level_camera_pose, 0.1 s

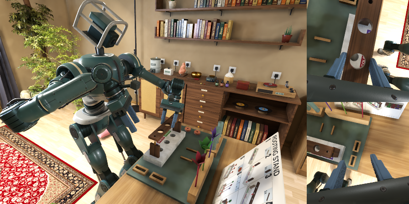R -62 322 540, 47 88 -3, -6 0 -100, 54. L 82 459 779, -22 91 -35, -85 0 52, 49. Base. Camera 616, 1 40 92, 100 -2 0
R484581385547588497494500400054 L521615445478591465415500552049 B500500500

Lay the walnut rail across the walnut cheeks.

L521615445478591465415500552039
